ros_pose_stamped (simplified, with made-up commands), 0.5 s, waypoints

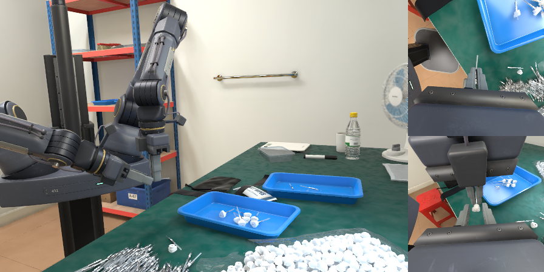R 389 147 868, -8 86 -50, 100 9 0, 29. L 388 177 869, 0 0 -100, 100 8 0, 3. Camera 1225 -54 1123, -90 41 -17, 42 91 -4
right_pose: {position: {x: 0.3891, y: 0.1469, z: 0.8675}, orientation: {x: -0.585, y: -0.640, z: -0.336, w: 0.368}}
right_gripper: {position: 0.0293}
left_pose: {position: {x: 0.3880, y: 0.1772, z: 0.8688}, orientation: {x: 0.677, y: 0.736, z: 0.001, w: 0.001}}
left_gripper: {position: 0.0029}

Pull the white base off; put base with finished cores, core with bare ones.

right_pose: {position: {x: 0.3900, y: 0.1403, z: 0.8678}, orientation: {x: -0.585, y: -0.640, z: -0.336, w: 0.368}}
right_gripper: {position: 0.0004}
left_pose: {position: {x: 0.3880, y: 0.1771, z: 0.8689}, orientation: {x: 0.677, y: 0.736, z: 0.001, w: 0.001}}
left_gripper: {position: 0.0000}
